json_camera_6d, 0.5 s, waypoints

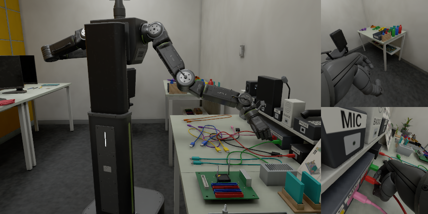R 481 147 1059, 45 87 21, 1 23 -97, 0, tips 6 33 88, 16 43 92, 5 36 58, -8 34 51, -18 34 46. L -375 -265 1809, 49 87 7, -25 21 -94, 20, tips 14 -17 91, 14 -62 91, 5 -36 62, -8 -34 55, -18 -33 50. Base. Camera 404, -1 -97 -22
{"right": {"position": [0.481, 0.147, 1.059], "rotation": [0.894, -0.438, -0.093, 0.009, 0.226, -0.974], "gripper": 0.000, "thumb": [0.006, 0.033, 0.088], "index": [0.016, 0.043, 0.092], "middle": [0.005, 0.036, 0.058], "ring": [-0.008, 0.034, 0.051], "little": [-0.018, 0.034, 0.046]}, "left": {"position": [-0.375, -0.265, 1.809], "rotation": [0.833, -0.449, -0.323, -0.250, 0.215, -0.944], "gripper": 0.020, "thumb": [0.014, -0.017, 0.091], "index": [0.014, -0.062, 0.091], "middle": [0.005, -0.036, 0.062], "ring": [-0.008, -0.034, 0.055], "little": [-0.018, -0.033, 0.050]}, "base": [0.000, 0.000, 0.000]}

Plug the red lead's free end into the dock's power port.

{"right": {"position": [0.478, 0.148, 1.057], "rotation": [0.894, -0.437, -0.093, 0.009, 0.227, -0.974], "gripper": 0.000, "thumb": [0.015, 0.033, 0.090], "index": [0.016, 0.043, 0.091], "middle": [0.005, 0.036, 0.061], "ring": [-0.008, 0.034, 0.053], "little": [-0.018, 0.033, 0.049]}, "left": {"position": [-0.372, -0.265, 1.809], "rotation": [0.835, -0.447, -0.322, -0.250, 0.214, -0.944], "gripper": 0.020, "thumb": [0.014, -0.017, 0.091], "index": [0.014, -0.062, 0.091], "middle": [0.005, -0.036, 0.062], "ring": [-0.008, -0.034, 0.055], "little": [-0.018, -0.033, 0.050]}, "base": [0.000, 0.000, 0.001]}
